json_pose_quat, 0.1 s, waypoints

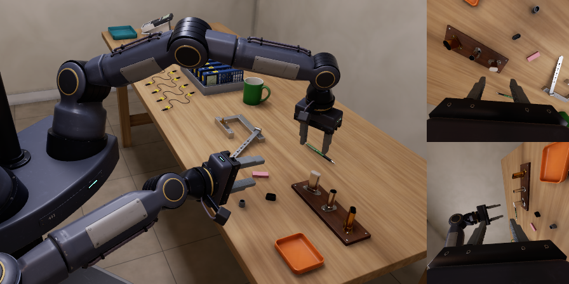R 579 141 219, 49 86 -17, -19 -8 -98, 53. L 662 392 176, 5 16 -99, -96 27 0, 55. Camera 780 -524 733, -35 77 -54, 90 44 4
{"right": {"position": [0.579, 0.141, 0.219], "rotation": [0.632, -0.725, 0.241, -0.127], "gripper": 0.053}, "left": {"position": [0.662, 0.392, 0.176], "rotation": [0.068, -0.603, 0.793, 0.051], "gripper": 0.055}}

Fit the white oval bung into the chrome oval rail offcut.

{"done": true}
